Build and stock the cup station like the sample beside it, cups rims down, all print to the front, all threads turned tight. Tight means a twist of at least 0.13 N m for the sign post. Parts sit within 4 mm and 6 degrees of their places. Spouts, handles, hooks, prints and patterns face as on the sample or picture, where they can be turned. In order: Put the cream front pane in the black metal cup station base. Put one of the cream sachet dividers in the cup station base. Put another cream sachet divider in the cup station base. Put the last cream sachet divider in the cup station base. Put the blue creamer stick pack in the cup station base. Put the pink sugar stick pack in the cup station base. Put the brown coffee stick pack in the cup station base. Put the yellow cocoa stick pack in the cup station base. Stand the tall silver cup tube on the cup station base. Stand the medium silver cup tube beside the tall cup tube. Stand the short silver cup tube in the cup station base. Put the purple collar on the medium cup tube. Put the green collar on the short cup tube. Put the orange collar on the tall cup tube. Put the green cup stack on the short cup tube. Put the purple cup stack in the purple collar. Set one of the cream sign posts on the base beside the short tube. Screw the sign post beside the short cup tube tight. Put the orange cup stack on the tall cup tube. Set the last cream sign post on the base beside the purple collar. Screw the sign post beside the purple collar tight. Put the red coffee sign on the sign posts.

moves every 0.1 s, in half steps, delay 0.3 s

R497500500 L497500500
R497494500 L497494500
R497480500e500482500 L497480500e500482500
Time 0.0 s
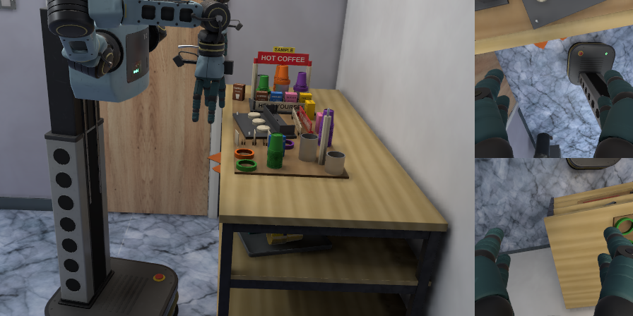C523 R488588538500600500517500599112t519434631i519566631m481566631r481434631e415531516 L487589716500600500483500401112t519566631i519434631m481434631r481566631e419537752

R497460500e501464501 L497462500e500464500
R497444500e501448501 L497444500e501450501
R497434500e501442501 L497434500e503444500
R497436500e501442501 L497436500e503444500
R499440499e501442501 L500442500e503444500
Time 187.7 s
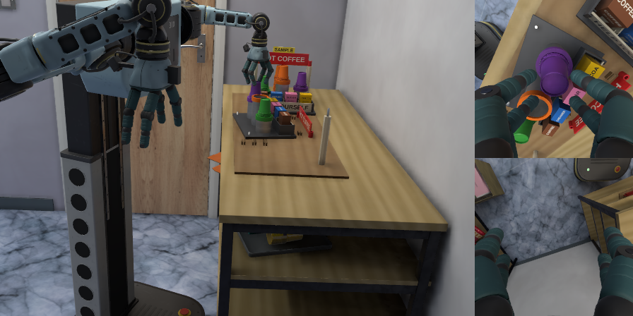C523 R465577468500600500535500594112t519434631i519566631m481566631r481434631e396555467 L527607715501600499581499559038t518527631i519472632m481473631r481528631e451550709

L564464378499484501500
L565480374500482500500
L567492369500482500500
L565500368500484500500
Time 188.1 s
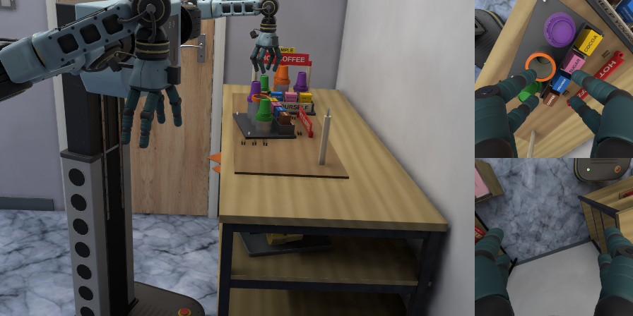C523 R465577468500600500535500594112t519434631i519566631m481566631r481434631e396555467 L535594699501600499576500565039t518528631i519473632m481473631r481528631e462549710

L567504367499484501500
L567506367497484500500
L568506368497482500500
L567506369499482499500
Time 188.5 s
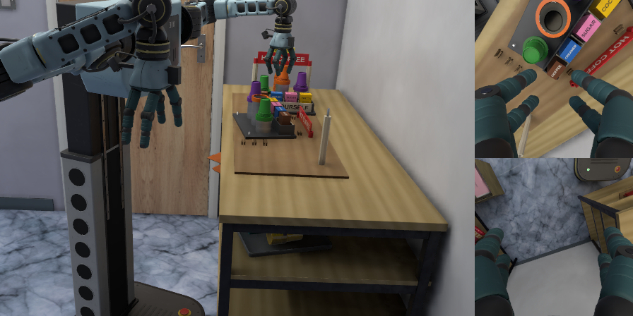C523 R465577468500600500535500594112t519434631i519566631m481566631r481434631e396555467 L547593678501600501570499572039t518528631i519473632m481473631r481528631e480548708

L567504369499482499500
Re501500499 L565504368499482499500e613502426
L567506367499482499500
L568506368500484497500
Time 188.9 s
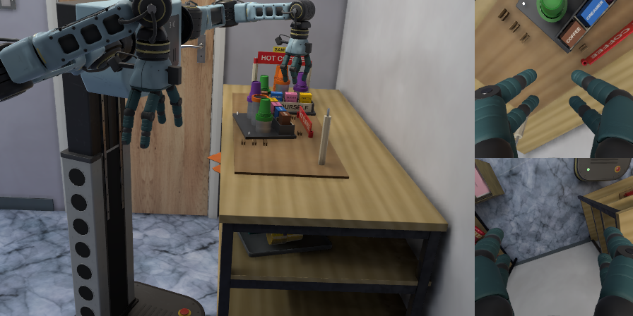C523 R465577468500600500535500594112t519434631i519566631m481566631r481434631e396555467 L559594653500600500561500579039t518528631i519473632m481473631r481528631e500550700

L570504369500484497500
L567506372500484497500
L564506378499484499500
L553512398499486499500
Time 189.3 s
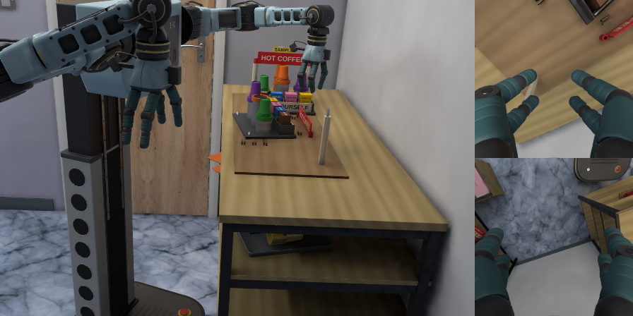C523 R465577468500600500535500594112t519434631i519566631m481566631r481434631e396555467 L571595631499600500553500585039t518528631i519473632m481473631r481528631e517550685

L538520428499490499500
L522522457500494497500
hold
hold
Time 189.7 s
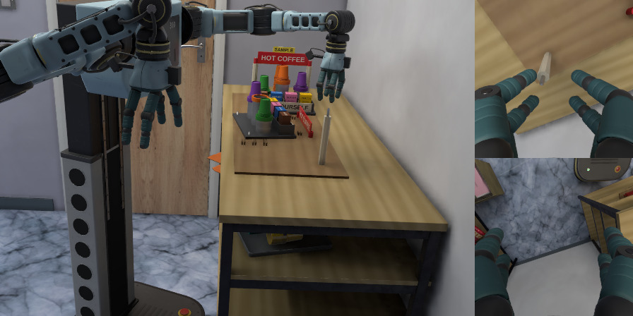C523 R465577468500600500535500594112t519434631i519566631m481566631r481434631e396555467 L579597614499600500546500589039t518528631i519473632m481473631r481528631e527550668

hold
hold
hold
hold
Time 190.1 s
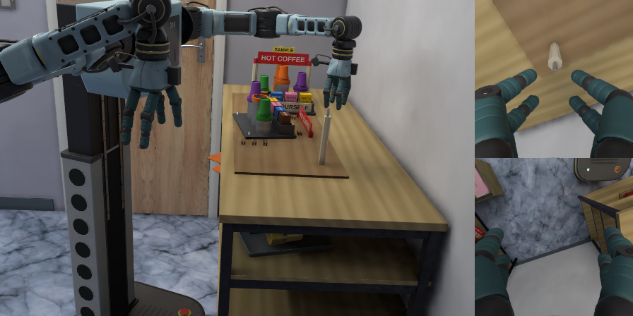C523 R465577468500600500535500594112t519434631i519566631m481566631r481434631e396555467 L581599610500600500545500589039t518528631i519473632m481473631r481528631e528551665

hold
hold
L499498504
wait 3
L497512503t500496500i500504500m500503500r500496501
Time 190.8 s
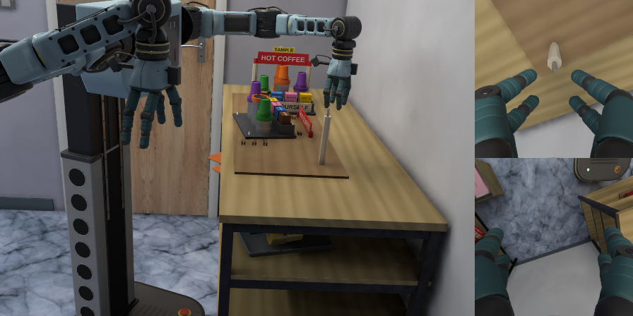C523 R465577468500600500535500594112t519434631i519566631m481566631r481434631e396555467 L581599611500600500545500589039t518528631i519473632m481473631r481528631e528551665

L497526503t500497500i500506499m500506499r500496500
L497538503t500497500i500503499m500503499
L499544501t500497500i500506499m500505499r500496499
L499548501t500499500i500499500m500499500r500499500
L499548501i500499500
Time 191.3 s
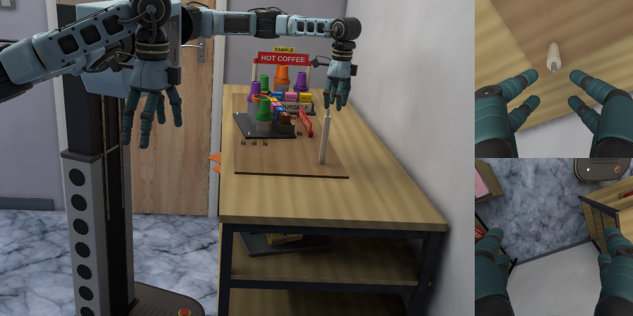C523 R465577468500600500535500594112t519434631i519566631m481566631r481434631e396555467 L581602611500600500545500589032t518525631i519477631m481477631r481525631e528552666

L499544501
L497538503
L499524501
hold
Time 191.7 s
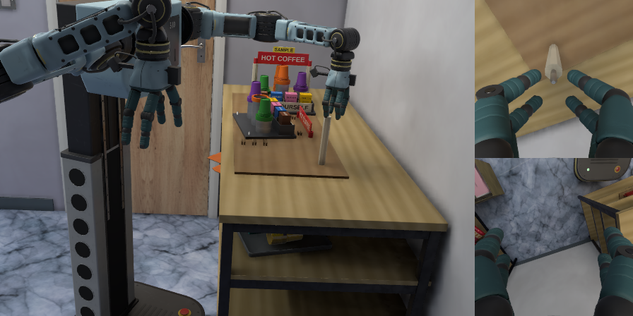C523 R465577468500600500535500594112t519434631i519566631m481566631r481434631e396555467 L581609611500600500545500589030t518523631i519477631m481477631r481523631e528555665

L499504501
hold
hold
hold
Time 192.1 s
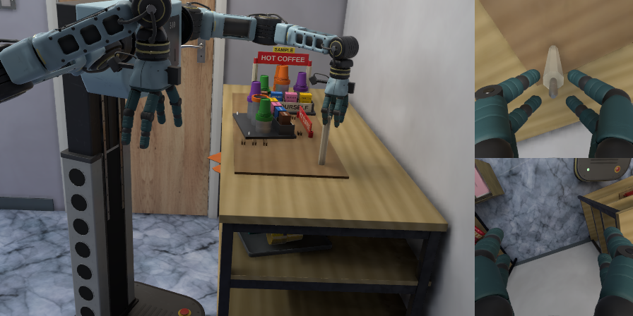C523 R465577468500600500535500594112t519434631i519566631m481566631r481434631e396555467 L581613611500600500545500589031t518523631i519476631m481476631r481524631e527556665

Lt500495500i500509500m500510500r500491500
hold
Lt500495500i500504500m500504500r500496500
Lt500495500i500504500m500504500r500496500
Lt500497499i500506498m500504498r500495498
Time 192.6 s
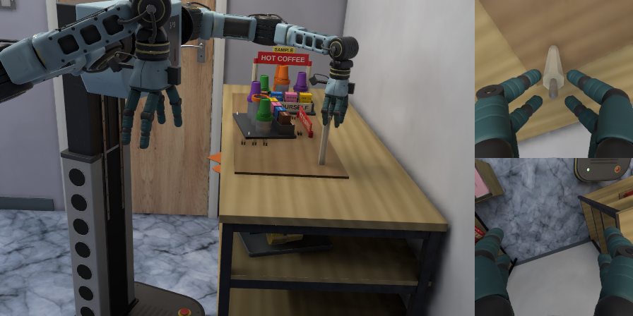C523 R465577468500600500535500594112t519434631i519566631m481566631r481434631e396555467 L581614611500600500545500589021t518520631i519483631m481484631r481517631e527556665

Lt500492497i500516494m500514495r500486495
Lt500486494i500524489m500521490r500480490
Lt500485494i500524489m500518491r500482491
Lt500484493i500525488m500514493r500486493
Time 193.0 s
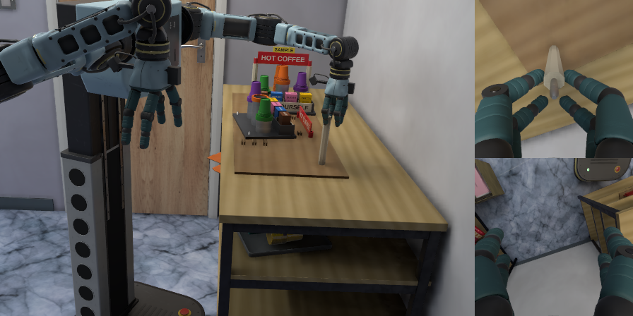C523 R465577468500600500535500594112t519434631i519566631m481566631r481434631e396555467 L581614611500600500545500589018t518518631i519483631m481488629r481512629e527556665

Lt500484494
hold
hold
L494484503
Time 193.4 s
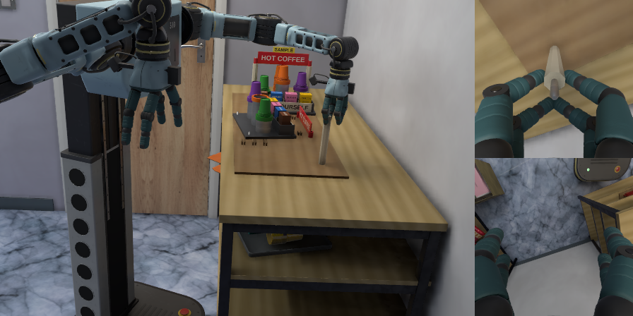C523 R465577468500600500535500594112t519434631i519566631m481566631r481434631e396555467 L581614611500600500545500589017t518517630i519484631m481495627r481506627e527556665

L487468510500498500500
L468460530500492500500
L444460554500486500500
L421470577500480500500
L407478591500476500500e434486604
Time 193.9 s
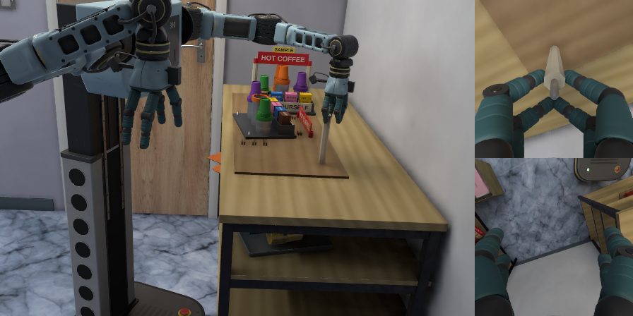C523 R465577468500600500535500594112t519434631i519566631m481566631r481434631e396555467 L580610612500600500544500590017t518517630i519484631m481495627r481506627e527555668

L399488597499474501500e422484605
L398490598499474501500
L396492597500474503500
L396490597500474503500
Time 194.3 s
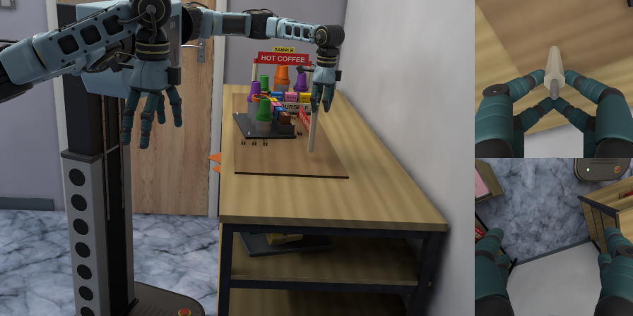C523 R465577468500600500535500594112t519434631i519566631m481566631r481434631e396555467 L569606623501600500534499594017t518517630i519484631m481495627r481506627e517553685

L396490597500474503500
L396490597500474503500
L398492598500474503500
L398492598500474503500e359486546
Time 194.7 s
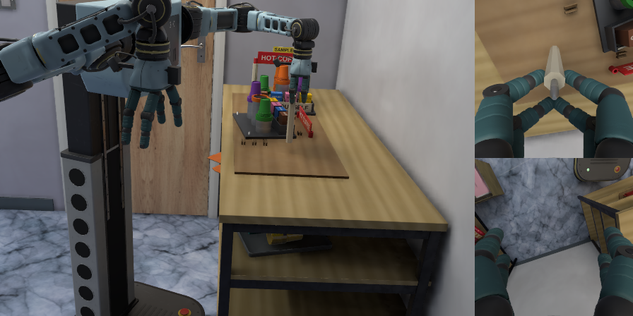C523 R465577468500600500535500594112t519434631i519566631m481566631r481434631e396554467 L550604641501600499518500598017t518517630i519484631m481495627r481506627e499551700

L402494594500474503500e359490532
L410496583501476501500e364494521
L430506563501482501500
L454514541
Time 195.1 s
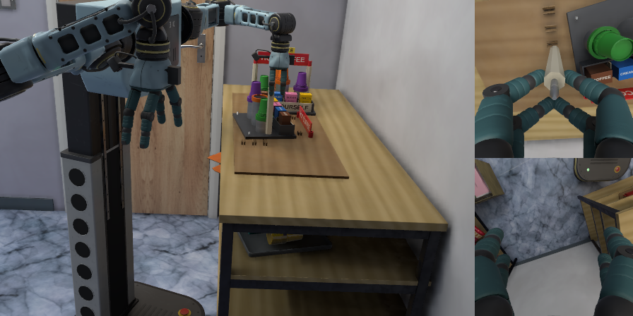C523 R465577468500600500535500594112t519434631i519566631m481566631r481434631e396555467 L534603657501600499503501600017t518517630i519484631m481495627r481506627e476548709

L475516523500494503500
hold
hold
hold
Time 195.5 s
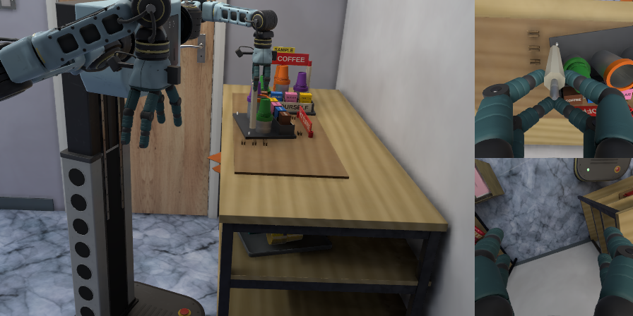C523 R465577468500600500535500594112t519434631i519566631m481566631r481434631e396554467 L525604665501600500496500600017t518517630i519484631m481495627r481506627e462547710

hold
hold
L499504499
L499510499500498500500
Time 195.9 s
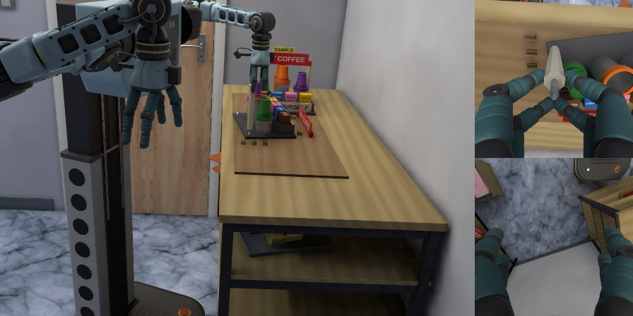C523 R465577468500600500535500594112t519434631i519566631m481566631r481434631e396554467 L524605666500600500495500600017t518517630i519484631m481495627r481506627e462547710

L499514499
L500514500
L499514501
L499514501
L497514500
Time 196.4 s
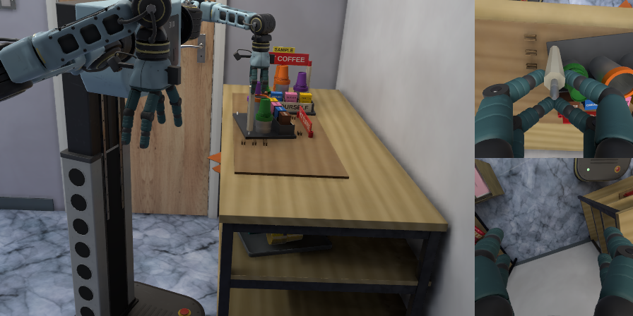C523 R465577468500600500535500594112t519434631i519566631m481566631r481434631e396554467 L525607666500600500494500600017t518517630i519484631m481495627r481506627e462547710

L497514500
hold
hold
hold
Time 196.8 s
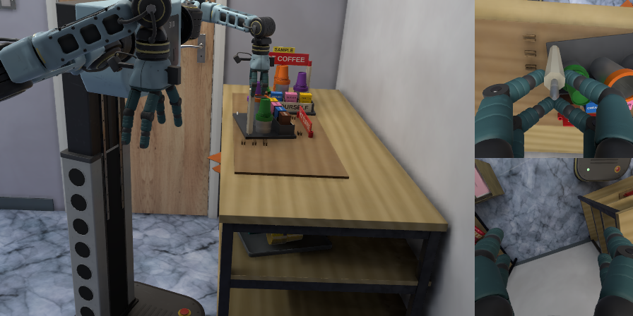C523 R465577468500600500535500594112t519434631i519566631m481566631r481434631e396554467 L525610666500600500494500600017t518517630i519484631m481495627r481506627e462547710

hold
L499502496500532500500
L499502490500564500500
L494502483500604500500e507502501
L490502482500630500500e504504501
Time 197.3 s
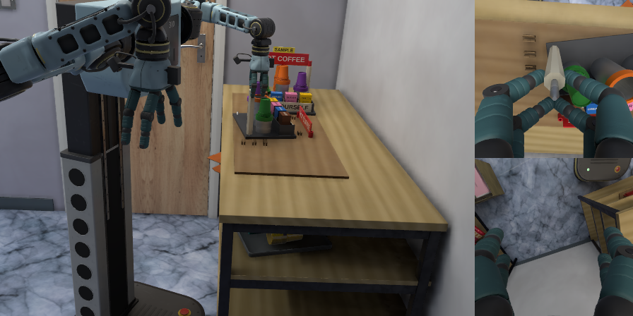C523 R465577468500600500535500594112t519434631i519566631m481566631r481434631e396554467 L525610666500600500497500600017t518517630i519484631m481495627r481506627e463546710

L486502483500646500500e504504499
L481502485500652500500e497500500
L477502489500654500500e493498499
L476502493500654500500e487496499
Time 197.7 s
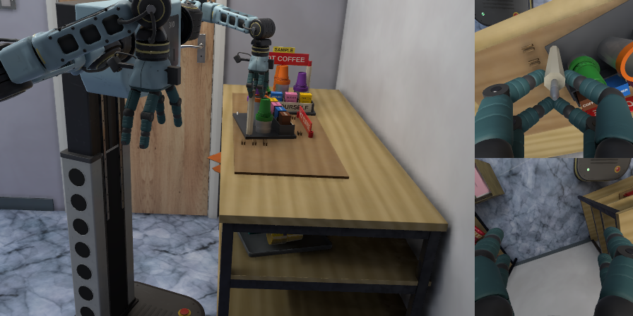C523 R465577468500600500535500594112t519434631i519566631m481566631r481434631e396555467 L524610663500600500550500587017t518517630i519484631m481495627r481506627e464547710

L475502497499654501500e480496500
L476502504499654501500e475496500
L480502509499642501500e475496500
L487502510499598501500
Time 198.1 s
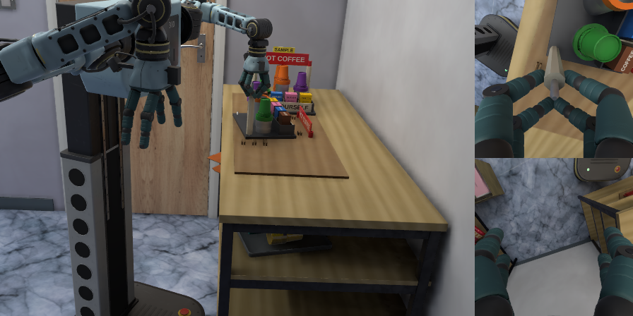C523 R465577468500600500535500594112t519434631i519566631m481566631r481434631e396555467 L521610661500600501598500518017t518517630i519484631m481495627r481506627e462546710

L496502507499554501500
hold
hold
hold
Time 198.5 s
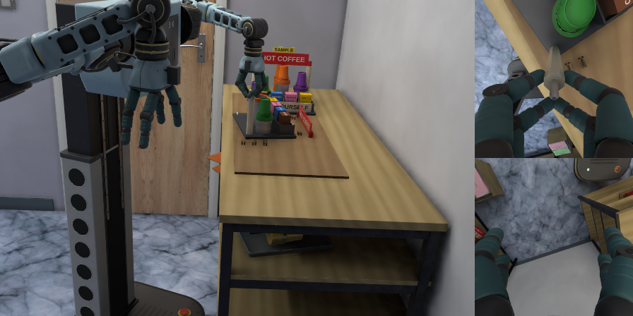C523 R465577468500600500535500594112t519434631i519566631m481566631r481434631e396554467 L517610662499600500586501450017t518517630i519484631m481495627r481506627e460546710

hold
L501500501
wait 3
Lt500488495i500522490m500511494r500489494
Lt500495499i500509497m500505498r500495498
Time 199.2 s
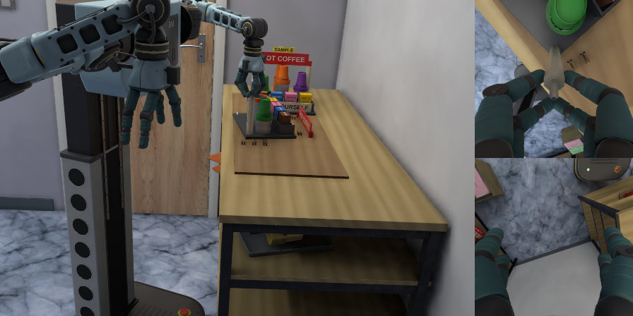C523 R465577468500600500535500594112t519434631i519566631m481566631r481434631e396554467 L517610662499600500584501445017t518517630i519484631m481494627r481506627e460546710

Lt500501500i500499500m500499500r500501500
Lt500503500i500497500m500496500r500503500
Lt500505500i500496500m500495500r500505500
Lt500508500i500493500m500487502r500513502
Lt500505501i500493500m500487503r500513503
Li500496500m500488503r500511503
Li500499500r500507502
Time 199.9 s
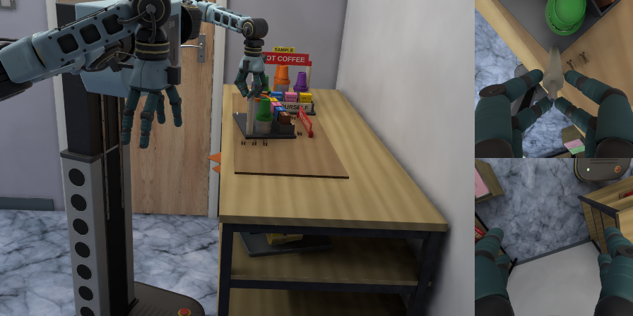C523 R465577468500600500535500594112t519434631i519566631m481566631r481434631e396554467 L518610662499600500584501445028t518522631i519479631m481488628r481512628e460546710

Lm500496501r500505501
hold
L499500501m500498500
hold
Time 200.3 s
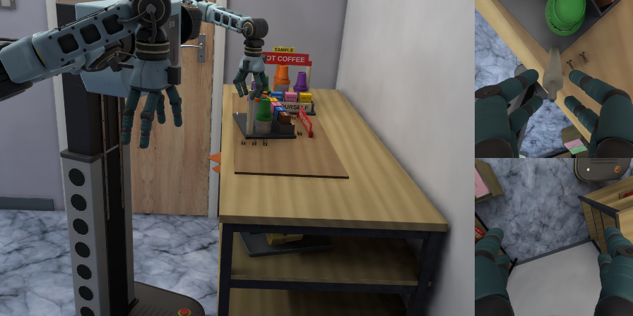C523 R465577468500600500535500594112t519434631i519566631m481566631r481434631e396554467 L518610662499600500584501445034t518525631i519475631m481476631r481524631e460546710

hold
hold
hold
L500500500
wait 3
L499500499
L503500497 B498500500
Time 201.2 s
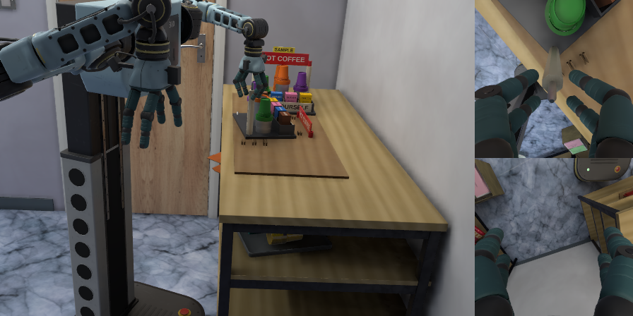C523 R465577468500600500535500594112t519434631i519566631m481566631r481434631e396554467 L518610662499600500584501445034t518525631i519475631m481475631r481524631e460546710

L508500494 B494500500
L514500494 B491500500
L518498493 B489500500
L525498491 B487500500
L531500488 B485500500
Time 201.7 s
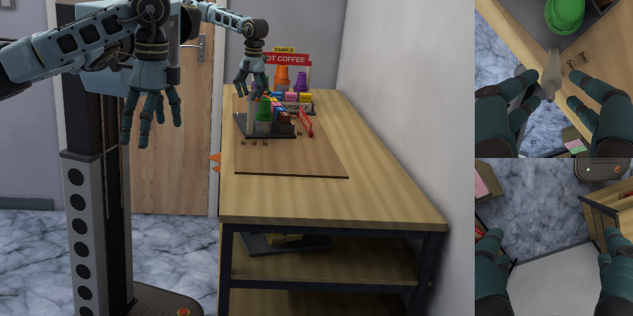C523 R463577469500600500535500594112t519434631i519566631m481566631r481434631e394554468 L517610662499600500584501445034t518525631i519475631m481475631r481524631e460546711

L534500488 B485500500
L531500488 B487500500
L527500490 B488500500
L525500491 B490500500
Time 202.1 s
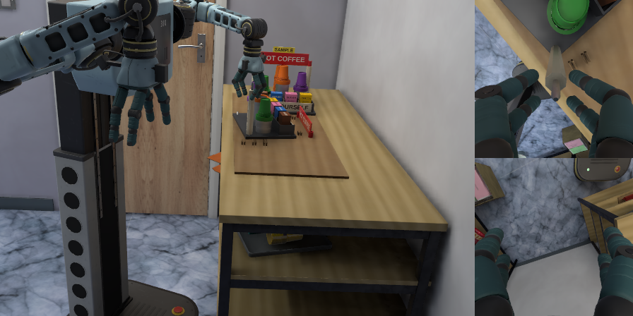C523 R458577471500600500535500594112t519434631i519566631m481566631r481434631e389554470 L517610662498600500584501445034t518525631i519475631m481475631r481524631e461547713

L518500493 B493500500
L511498497 B496500500
hold
hold
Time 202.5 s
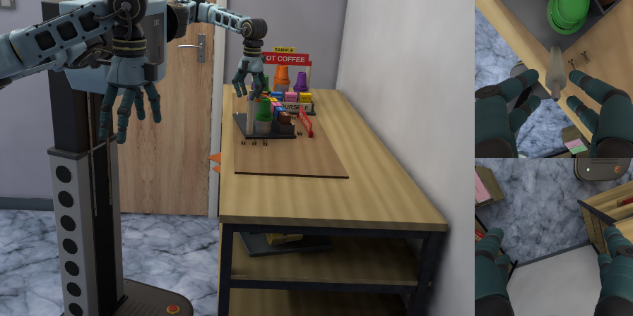C523 R453577473500600500535500594112t519434631i519566631m481566631r481434631e385554472 L517610662499600500584501445034t518525631i519475631m481475631r481524631e462547714

L500500500
hold
hold
hold
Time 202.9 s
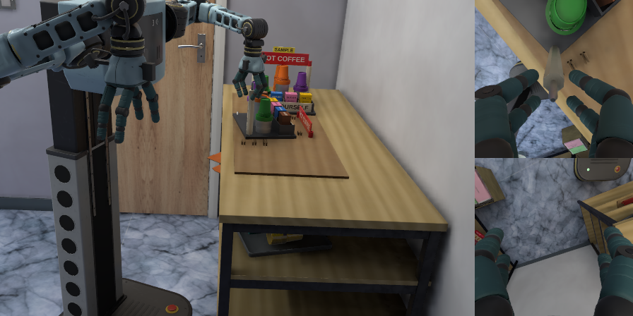C523 R453577473500600500535500594112t519434631i519566631m481566631r481434631e384554472 L518610662499600500584501445034t518525631i519475631m481475631r481524631e463547714

L499498501500498500500t500497499i500504499m500503499r500497499
L500498500500490500500t500492498i500510498m500510498r500490498
L503498497500466500500t500496499i500504499m500504499r500496499
L506498497501438499500t500501501i500499501m500499501r500501501
L511498497500404497500
L516498498500380497500
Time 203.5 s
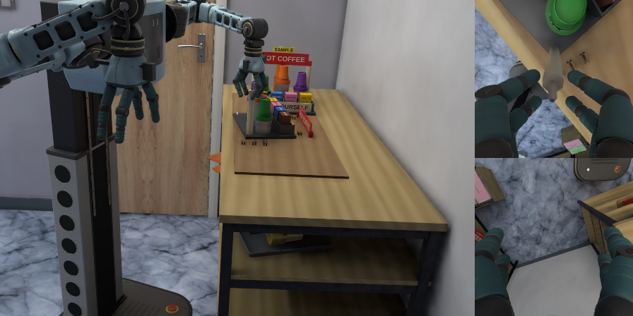C523 R453577473500600500535500594112t519434631i519566631m481566631r481434631e384554472 L518610662499600500585501448024t518520630i519480630m481480630r481520630e463547714

L518498501500366497500
L518500504501360499500e514508500
L518500510500358500500
L517500514500356500500
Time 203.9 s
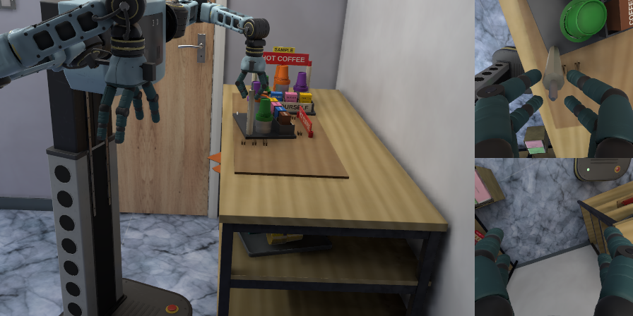C523 R453577473500600500535500594112t519434631i519566631m481566631r481434631e384554472 L520610661500600500600500499029t518522632i519478631m481478631r481522631e465547713

L513498518500356500500
L509498520500356500500
L504498521500356500500
L502498521500364500500e489502503
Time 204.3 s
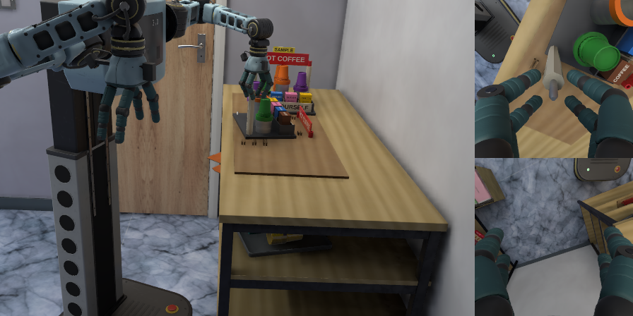C523 R453577473500600500535500594112t519434631i519566631m481566631r481434631e384554472 L524610663500600500562500578029t518522632i519478631m481478631r481522631e466548713

L499500516500402500500
L499500510500446500500
hold
hold
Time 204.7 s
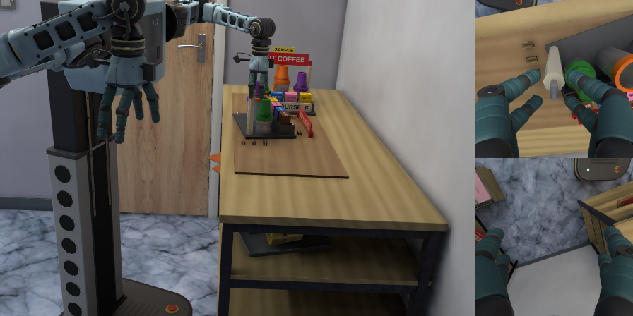C523 R453577473500600500535500594112t519434631i519566631m481566631r481434631e384554472 L524610666500600500498500600029t518523632i519478631m481478631r481522631e465548713

hold
hold
Lt500494500i500506500m500505500r500495500
hold
